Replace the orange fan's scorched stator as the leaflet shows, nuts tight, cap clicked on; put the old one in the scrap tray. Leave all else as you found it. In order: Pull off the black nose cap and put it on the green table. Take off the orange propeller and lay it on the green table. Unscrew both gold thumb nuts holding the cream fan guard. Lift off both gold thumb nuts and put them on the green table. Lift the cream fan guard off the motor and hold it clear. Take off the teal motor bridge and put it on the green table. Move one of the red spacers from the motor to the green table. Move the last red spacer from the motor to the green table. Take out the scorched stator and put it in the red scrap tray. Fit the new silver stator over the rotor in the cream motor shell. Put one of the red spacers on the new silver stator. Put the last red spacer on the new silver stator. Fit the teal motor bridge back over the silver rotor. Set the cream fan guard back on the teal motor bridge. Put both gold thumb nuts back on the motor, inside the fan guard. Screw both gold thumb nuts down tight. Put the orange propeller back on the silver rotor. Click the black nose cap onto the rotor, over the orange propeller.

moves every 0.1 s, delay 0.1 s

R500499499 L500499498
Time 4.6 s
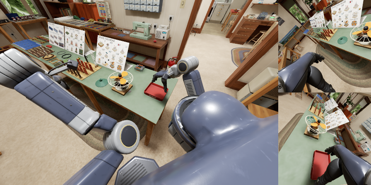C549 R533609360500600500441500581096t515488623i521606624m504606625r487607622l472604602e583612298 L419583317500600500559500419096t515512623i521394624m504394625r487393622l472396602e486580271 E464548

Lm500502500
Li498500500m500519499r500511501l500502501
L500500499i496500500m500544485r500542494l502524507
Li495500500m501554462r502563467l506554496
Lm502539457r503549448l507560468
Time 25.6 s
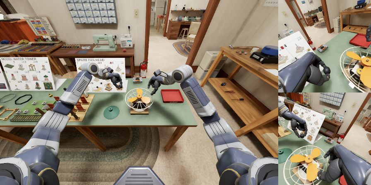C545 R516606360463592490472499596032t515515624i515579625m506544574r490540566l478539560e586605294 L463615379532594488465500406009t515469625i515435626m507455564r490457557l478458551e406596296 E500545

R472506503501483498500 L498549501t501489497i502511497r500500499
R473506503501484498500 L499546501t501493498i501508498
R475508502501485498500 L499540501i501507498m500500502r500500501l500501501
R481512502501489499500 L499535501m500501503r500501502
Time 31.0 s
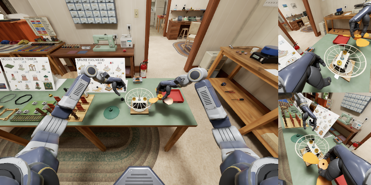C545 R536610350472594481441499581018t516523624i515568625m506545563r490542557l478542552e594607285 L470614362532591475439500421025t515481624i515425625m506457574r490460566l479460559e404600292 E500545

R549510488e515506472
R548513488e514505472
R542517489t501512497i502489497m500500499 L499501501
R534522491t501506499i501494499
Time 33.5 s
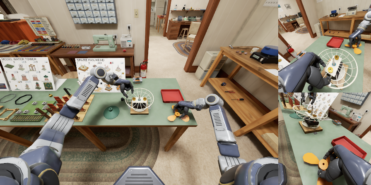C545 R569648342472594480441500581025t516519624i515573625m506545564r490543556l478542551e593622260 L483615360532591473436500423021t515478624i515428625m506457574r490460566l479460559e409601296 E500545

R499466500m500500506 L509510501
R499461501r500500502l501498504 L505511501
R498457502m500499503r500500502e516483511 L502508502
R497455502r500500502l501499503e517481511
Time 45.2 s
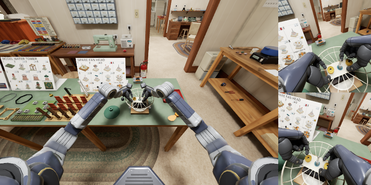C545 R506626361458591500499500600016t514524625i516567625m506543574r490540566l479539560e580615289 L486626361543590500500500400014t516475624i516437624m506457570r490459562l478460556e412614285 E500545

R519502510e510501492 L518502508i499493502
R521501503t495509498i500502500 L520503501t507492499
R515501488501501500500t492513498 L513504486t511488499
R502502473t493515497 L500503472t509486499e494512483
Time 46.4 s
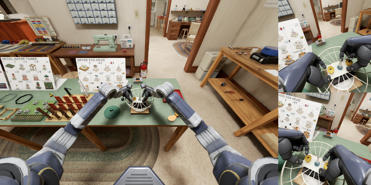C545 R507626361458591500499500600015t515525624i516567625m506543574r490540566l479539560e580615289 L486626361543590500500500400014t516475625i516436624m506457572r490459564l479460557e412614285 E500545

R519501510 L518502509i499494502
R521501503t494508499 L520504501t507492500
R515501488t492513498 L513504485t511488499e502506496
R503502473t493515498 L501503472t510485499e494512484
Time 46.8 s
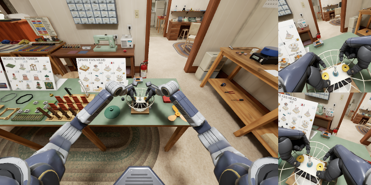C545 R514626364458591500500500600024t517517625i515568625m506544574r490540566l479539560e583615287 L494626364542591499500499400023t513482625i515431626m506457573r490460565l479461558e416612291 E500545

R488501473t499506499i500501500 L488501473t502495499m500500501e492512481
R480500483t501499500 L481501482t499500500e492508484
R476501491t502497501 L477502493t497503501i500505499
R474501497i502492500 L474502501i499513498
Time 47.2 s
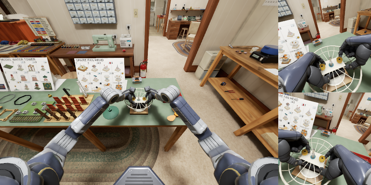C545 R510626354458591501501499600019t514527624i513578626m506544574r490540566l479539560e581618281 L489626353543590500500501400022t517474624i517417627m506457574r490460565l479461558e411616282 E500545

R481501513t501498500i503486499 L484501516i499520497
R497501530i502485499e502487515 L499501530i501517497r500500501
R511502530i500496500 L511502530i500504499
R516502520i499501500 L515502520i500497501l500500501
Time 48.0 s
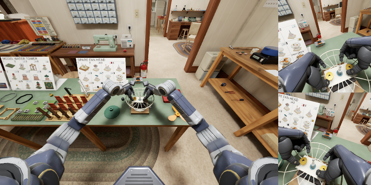C545 R509626365457590500499500600024t521517625i515569625m506544574r490540566l479539560e582614289 L489626365542591499500499400024t508483624i515431625m507456574r490460566l478461559e415611290 E500545

R507501505t490514498 L505503503t513487499
R514501505t489515497 L512503503t514485499
R520501503t488517497 L518503500t515483499
R516501489t488519496 L513503486t516479498e502505496
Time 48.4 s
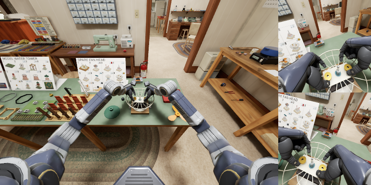C545 R512626365458591500499500600026t518515625i515569625m506544574r490540566l479539560e583614289 L492626365542591499499499400028t511486625i515430626m507456574r490460566l478461559e416611291 E500545

R502502474t494519496 L499503473t508481497e493511483
R487501473t503500500 L487501472t497500500
R480500482t505490503 L481500482t493508501
R477501492t506490503 L478501493t493510502i499504499
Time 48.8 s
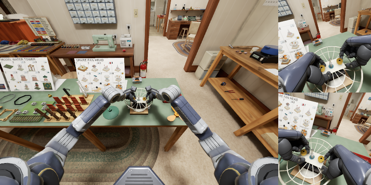C545 R512626355458591501501499600011t511532622i514573626m506544574r490540566l479539560e582618281 L491626354543590500500500400013t521467623i516422627m507456574r490460566l478461559e412615284 E500545

R474502498i502492499 L477502500t496506501i499514498
R482502514i503486499 L486502515i499520497
R498501530i502485499e502487515 L500501530i501516497
R511501530i500497500 L511501530i500503500
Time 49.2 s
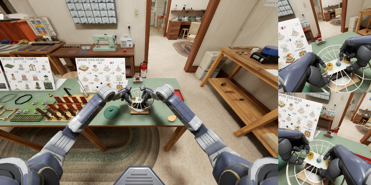C545 R506626359458591500499500600017t515524625i516569625m506543574r490540566l479539560e580617286 L485626359543590500500500400016t516475624i515433624m507457574r490460566l478461559e411616282 E500545

R517502520i500501500 L516502520i500497501
R519501510i499503500 L518502509i500496502
R521501503t494508498 L520503501t507492500i500497501e509497509
R515501488t491512498 L513504485t511487500e502504497
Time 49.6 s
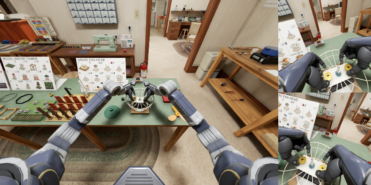C545 R512626365458591500499500600027t521514626i515568625m506544574r490540566l479539560e582614289 L492626365542591499500499400027t507486625i515431626m507457574r490460566l478461559e415612291 E500545

R503502474t492514497 L500503472t509485499e495513483
R489501473t498505499 L488502473t502495499e492513480
R481500483t501499500 L482500483t499501500m500500501
R477501492t502497501i501497500 L478501493t497503500
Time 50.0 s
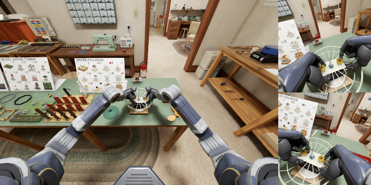C545 R512626355458591501501499600017t513527623i514575626m506544574r490540566l479539560e582618281 L491626354543590500500500400018t517472624i516422627m507457574r490460566l478461559e412615284 E500545

R474501498t502498501i502491500 L475502501i499513498
R482501514i503485499 L483501516i498520497
R497501529i503485498e502487514 L498501530t500501500i500518497
R511502530i500497499 L511502530i500504499
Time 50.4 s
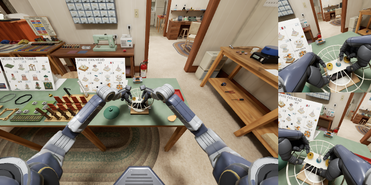C545 R506626359458591500499500600016t515524624i516568625m506543574r490540566l479539560e580617286 L485626359543590500500500400015t515475624i515433625m507457574r490460566l478461559e411616282 E500545

R517503520i499502500 L517502520i500497501
R520502510i499503501 L518501509i500495501
R521501504t494507499 L520503500t507493500
R515501488t491511498i500501500 L514504485t512488500e503505497
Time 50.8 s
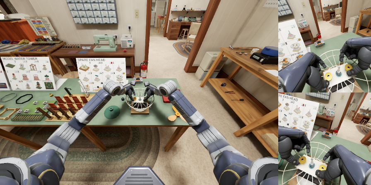C545 R512626365458591500499500600027t521514626i515568625m506544574r490540566l479539560e582614289 L491626365542591499500499400027t506486624i515432625m507456575r490460566l478461559e415611291 E500545

R503502474t492514498 L502504472t511485500e494511484
R489501474t498506499 L489502473t503495500
R481500483t501500500 L481500483t498501500
R476501491t502497501i500497500 L477501493t497503500
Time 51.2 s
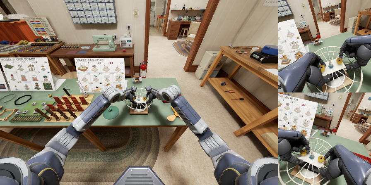C545 R512626355458591501501499600017t513527624i514574626m506544574r490540566l479539560e581618281 L491626354543590500500500400018t518473624i516423626m507456575r490460566l478461559e412615284 E500545

R474501497i502492500 L474501501i499512499
R481501514i503486499e498491513 L482501517i498519498
R496501530i502484498e502487515 L498501530i499518498
R511501530i500496499e505491508 L511502529i499505499
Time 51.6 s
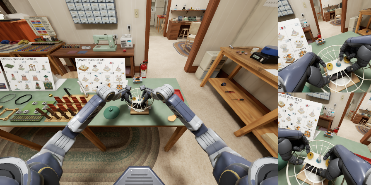C545 R506626359458591500500499600017t515524625i516569625m506543574r490540566l479539560e580617286 L485626359543590500500500400016t515475624i516432625m507456575r490460566l478461559e411616282 E500545

R518503520i499502500 L517503519i500498500
R520502510t499502499 L518501509i500496501
R521501503t494507498 L520503501t507493500i500496501
R515501488t491512498 L513504485t511488500e503505497
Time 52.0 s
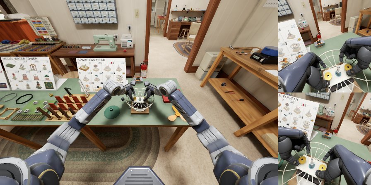C545 R512626365458591500499500600027t521514626i515568625m506544574r490540566l479539560e582614289 L492626365542591499500499400027t507486624i515432625m507456575r490460566l478461559e415611291 E500545

R502502474t493514498 L500503472t510486499
R488501474t498506499 L488501474t503495500
R481500483t501499500 L482500483t499501500
R477501491t502497501i501497500 L478502493t497503500i499505499
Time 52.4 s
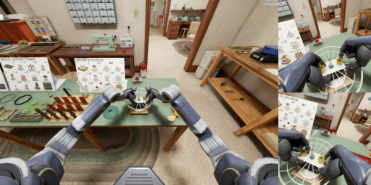C545 R512626355458591501501499600017t513527623i514575626m506544574r490540566l479539560e581619281 L491626354543590500500500400019t518473624i516423627m507456575r490460566l478461559e412615284 E500545

R474501498i502491500e496496507 L474502501i499513498
R481501514i503486499e499490513 L483501516i499519498
R496501529i503485498 L499501530i500517497
R511501530i500497499 L511502530i500504499
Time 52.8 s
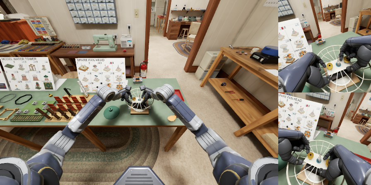C545 R505626356458591500500500600018t514524624i515570626m506543574r490540566l479539560e580617286 L485626356543590500500500400017t515476624i515430625m507456575r490460566l478461559e410616281 E500545

R518503520i499502500 L517502520i500497501
R520502510 L518501509e509493514
R521501503t494508499 L519503500t507492500
R514501488t492512498 L513504485t511487500
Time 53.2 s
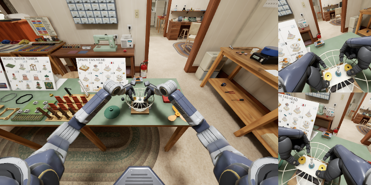C545 R512626365458591500499500600027t521514626i515568625m506544574r490540566l479539560e582614289 L492625365542591499500499400027t507486624i516432625m507456575r490460566l478461559e415611291 E500545

R502502473t493515497 L501504472t509485500
R489501473t499506499e502510485 L488501473t503495500
R481500483t501499500 L481500483t499501500
R477501492t502497501 L477502493t498503500i499505499e490501490
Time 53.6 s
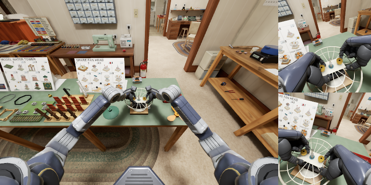C545 R512626355458591501501499600016t513528624i514575626m506544574r490540566l479539560e582618281 L491626354543590500500500400018t517473624i516423627m507456575r490460566l478461559e412615284 E500545

R474501498i502492500 L474502502499500501500i498512498
R481501513i503486499 L484502518499507501500t499501500i498519498
R496501529i502485499 L501501532499515500500i500517497
R510501530i500496499 L514501530500518500500i500505499r500500501
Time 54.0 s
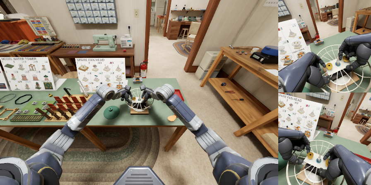C545 R506626356458591500500500600017t515525624i515571626m506543574r490540566l479539560e580617286 L485626357542591498495500400017t516475624i515430625m507457575r490460566l478461559e409614282 E500545

R516503520i499502500 L519502519500517500500i500498501
R511502510 L513501509500510499500i500496501
R506501506t494507499 Lt505493500i500497501
Rt492510498 Lt508489499
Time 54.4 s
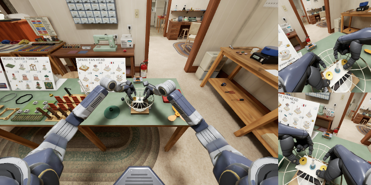C545 R509626365457590500499500600025t521516625i515568625m506544574r490540566l479539560e581614289 L491626365541591488472499404025t509484625i515432625m507457575r490460566l478461559e412608292 E500545

Rt491512498 Lt509488499
R506501505t490514497 L505503501500501500500t510486499
R514501505t489516497 L513503498500507500500t511484499
R521501503t488517497 L519503495500514499500t512483499
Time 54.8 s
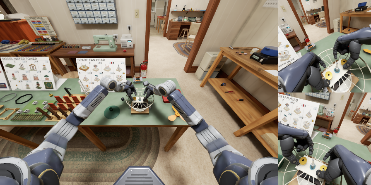C545 R510626365457590499499500600025t521516625i515569625m506544574r490540566l479539560e581614289 L491626365540591487470499405025t509484625i515431626m507456575r490460566l478461559e413607293 E500545

R517501489t487519496e512507483 L508503491501517499500t512480498e499496502
R502502474t492520496e508511479 L490503490500517500500t505484497
R486501473t502501500 L482502494500518500500t499498499
R480499483t506492502 L485500501500517499500t495504501
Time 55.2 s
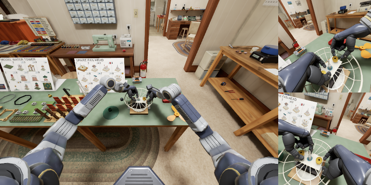C545 R513626358457590500500500600008t508533622i515569625m506544574r490540566l479539560e582617282 L492626359536591478449499414007t523466623i515431626m507456575r490460566l478461559e410606292 E500545

R477501492t506491502 L491500504500510499500t494506501
R475502498499499500500i502491499 Lt493505501
R486502515499506500500i503484499 L498501501500501500500t494503500
R503501531499514500500i502487499 Lt497503500
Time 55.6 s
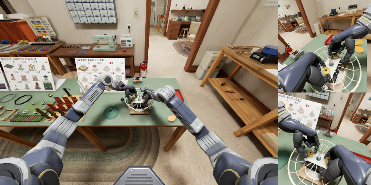C545 R505626355458591501502500600018t514525624i515573625m506543574r490540566l479539560e580618284 L489626360533591473436500423014t516473624i515431626m507456575r490460566l478461559e411604294 E500545

R513501527500518500500i500497500 Lt500502500
R518502514500519500500i499502500e501502498
R521501502500519500500t499503500 Lt501501500
R521501495501519499500t496508499
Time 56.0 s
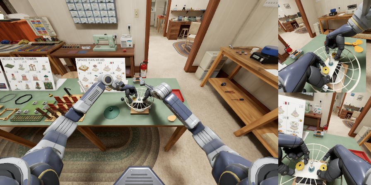C545 R511626364459590511528501596025t519515625i515568625m506543574r490540566l479539560e577616288 L489626360533591473436500423016t515475624i515431626m507456575r490460566l478461559e412604295 E500545

R506502489501518499500t495514499
R488502486500518500500t498514498
R482502491499518500500t500508499
R485501499499517499500
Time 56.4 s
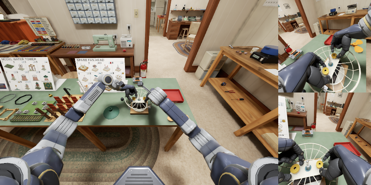C545 R512626359464590523553500585014t513527624i515569625m506544574r490540566l479539560e572619287 L489626360532591473436500423017t515476624i515431626m507456575r490460566l478461559e411604295 E500545

R492501502500511499500t502499500
R497501502t502497500
Rt502497501
Rt501497501
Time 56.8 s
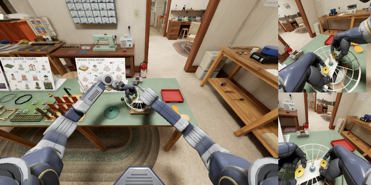C545 R510626359468591527564500577014t515527624i515569625m506544574r490540566l479539560e567618291 L489626360532591473436500423017t515476624i515431626m507456575r490460566l478461559e412604295 E500545

hold
Rt500499500
R498501501
R498501501
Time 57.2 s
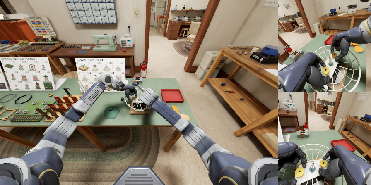C545 R510626359468591527564500577017t515524624i515569625m506544574r490540566l479539560e567618291 L489626360532591473436500423017t515476624i515431626m507456575r490460566l478461559e412604295 E500545

R498502501
Re505500498
hold
R499501501
Rt500505500i500496500 Lt500495500i500506500
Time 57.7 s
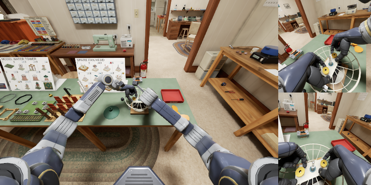C545 R509626359468591527564500577017t515524624i515569625m506544574r490540566l479539560e567617291 L489626360532591473436500423017t515476624i515431626m507456575r490460566l478461559e412604294 E500545

hold
Rt500505500i500496500 Li500507499
Rt500505500i500501500 Lt500496500i500501499
hold
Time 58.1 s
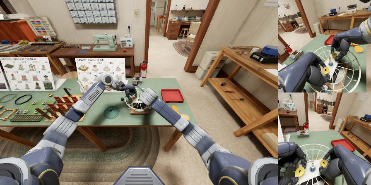C545 R509626359468591527564500577011t515529625i515567625m506543574r490540566l479539560e567617291 L489626360533591473436500423011t515471624i515434626m507456575r490460566l478461559e411604294 E500545

Rt500503499i501495499 Lt500501500i500504499
Rt500507498i501489498m500500498r500501498l500500498 Lt500496499i501510498m500500499r500500499l501500499
Rt501512496i502484496m500500497r500500497l500500497 Lt501490497i502515496m500500497r500500497l501500497
Rm500500497r500500497l501500497 Lt501487496i503517495
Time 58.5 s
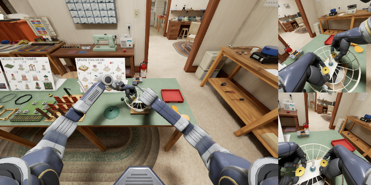C545 R509626359468591527564500577010t515531624i515567625m506543574r490540566l479539560e567617291 L489626360532591473436500423010t515470624i515434626m507456575r490460566l478461559e412604295 E500545

Rt501514496i502485496m500500497r500500497l501501497 Lm500500497r500500497l501500497
Rm500500497r500500497 Lm500500497r500500497
R498499501m500500497r500500497l500500498 L498499501m500500497r500500497l500500498
Rm500500497r500500497l500500498 Lm500500497r500500497l500500498
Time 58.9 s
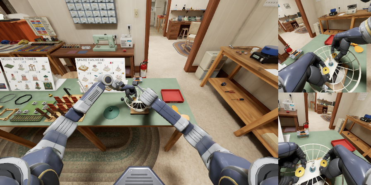C545 R509626359468591527564500577008t516531624i515565625m507544569r490540561l479540555e567617291 L489626360532591473436500423008t515469624i515435625m507456570r490460562l479461556e411604294 E500545

R498498501 L499498501
Rm500500497r500501498l500501498 L498497500m500500497r500500497l500499498
hold
R499498500m500500497r500501498l500501498 Lm500500497r499499498
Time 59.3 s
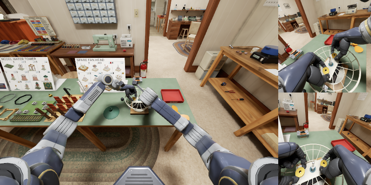C545 R509625359468591527564500577008t515531624i515565625m507544566r490540558l479540553e567617291 L489626359532591473436500423008t515469624i515435626m507456567r491460559l479461553e411604294 E500545

Lm500500497l500499499
hold
Rm500501499r499501499l500501499 Lt502489497m500499499r500499499l500499499
hold
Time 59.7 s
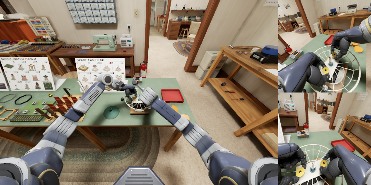C545 R509625359468591527564500577008t515531624i515565625m507544563r491541557l478541551e567617291 L489626359532591473436500423008t515469624i515435626m507456563r490459557l478459552e411604294 E500545

hold
Lr500499499l500499500
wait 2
R499501501 L498498501500492499500
L498498500500484500500
R499501500 L498498499500481500500
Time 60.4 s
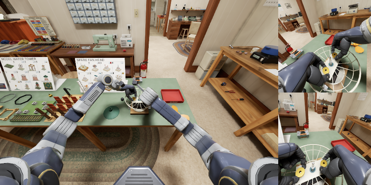C545 R509625359468591527564500577009t515531624i515565625m507545563r490542556l478542551e567617291 L489626359533591473437500422009t515469624i515435626m507455563r490458556l478458551e411605293 E500545

L498499500500481499500
L497499500500481499500e497505493
R499501501 L497499500500481500500
L498499500500481500500
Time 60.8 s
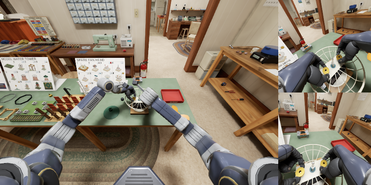C545 R509625359468591527564500577009t515531624i515565625m507545563r490542556l478542551e567617291 L489626359540590485465500406008t514469624i516435626m507455563r490458556l478458551e409608289 E500545

L498499499500482500500t504488496r500499500
L498501499500482500500
L499503500500483500500
L499502500500489500500
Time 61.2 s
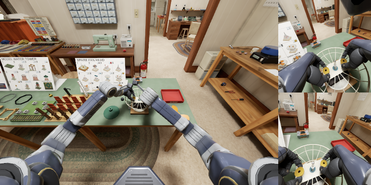C545 R510625359468591527564500577009t515531624i515565625m507545563r490542556l478542551e567617291 L489625359543590495489500401009t516469624i516436625m507455563r490457556l478458551e410612287 E500545

hold
hold
Rt503514496r500501500 Lt500487497
hold
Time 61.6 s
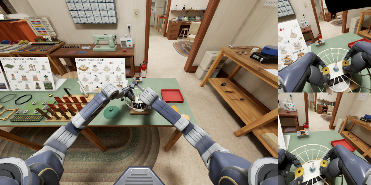C545 R510625359468591527564500577009t515531624i515565625m507545563r490542556l478542551e567617291 L489625359543590501502500400009t517470624i516436625m507455563r490457556l478458551e412613286 E500545

R499498501 L499499501
R499494501 L499495501
R499489501500496500500 L498489499e498490509
R499485502500489500500 L497484496e497489509
